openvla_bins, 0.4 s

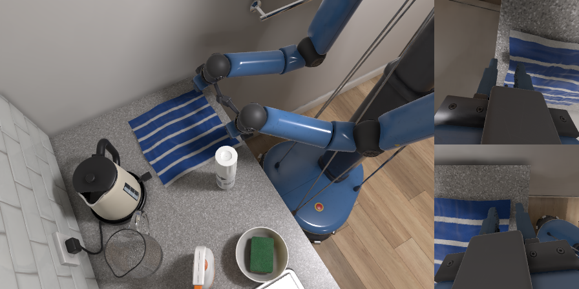R -61 -224 1132, -28 6 96, 77 -58 27, 30. L 62 -49 1046, -16 12 98, -87 45 -20, 30. Camera 971, -2 -43 -90

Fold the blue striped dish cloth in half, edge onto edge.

128 137 143 128 128 128 81 127 137 143 128 128 128 82
